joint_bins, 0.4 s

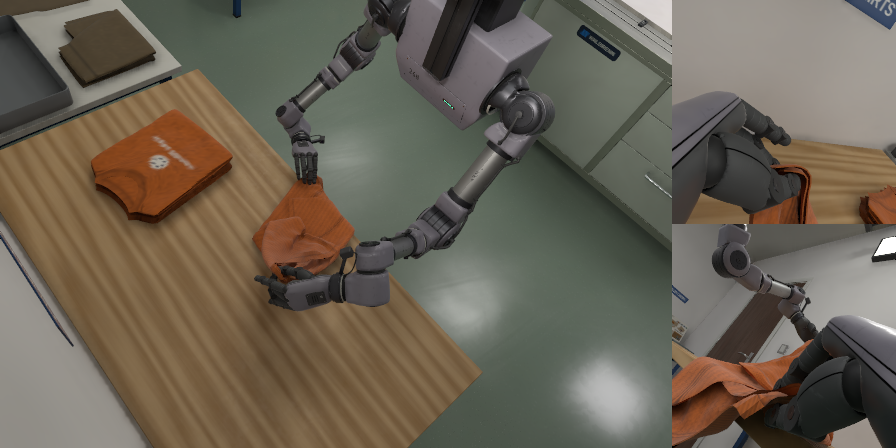R joints -22 25 73 138 -77 -131, 241 -192 14, 44 75 -50, 25 43 87, 0, tips 15 36 126, 21 50 125, 5 52 127, -11 49 122, -28 48 109. L joints 28 3 94 49 -73 29, 634 107 303, 0 -87 -50, -100 0 0, 13, tips 17 -44 123, 25 -94 128, 5 -51 128, -13 -69 122, -37 -90 109. Torso joints 554. Base. Camera 1016 486 1362, -45 -31 -84, -74 65 16

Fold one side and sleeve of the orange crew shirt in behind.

117 129 133 131 127 121 0 128 128 128 128 128 128 128 128 128 128 128 128 128 128 128 128 128 128 128 128 128 0 128 128 128 128 128 128 128 128 128 128 128 128 128 128 128 128 148 127 128
